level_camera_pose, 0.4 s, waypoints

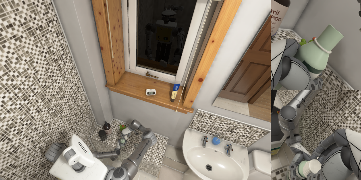R -91 1539 719, 0 100 0, -97 0 -25, 26, tips 15 30 134, 25 71 135, 7 73 136, -12 67 131. L -98 1691 745, 81 34 47, 50 0 -86, 0, tips 17 -40 130, 24 -59 132, 6 -49 130, -11 -55 128. Camera 2241, 0 74 68, 100 -1 0
R477885430500600500403500475026t500500500i500500500m500500500r500500500 L476923436581534547550500414000t500500500i500500500m500500500r500500500

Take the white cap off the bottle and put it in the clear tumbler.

R490889428500600500400500504011t500517495i499490497m500494498 L476923436581535547550500414000t500500499i500499499m500497500r500498500
